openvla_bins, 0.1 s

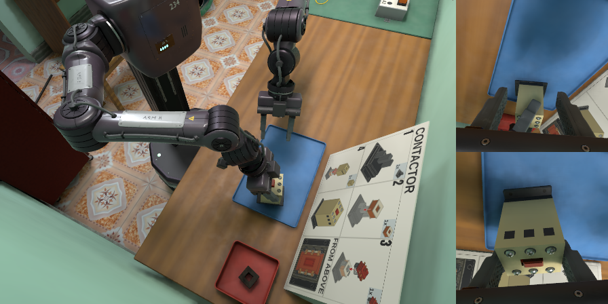R 129 94 744, 50 49 72, 15 -86 48, 63. L 135 -48 766, 0 84 54, 99 9 -14, 60. Base. Camera 775, -8 -49 -87

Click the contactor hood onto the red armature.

128 126 124 128 128 128 122 128 128 128 128 128 128 139 128 128 128
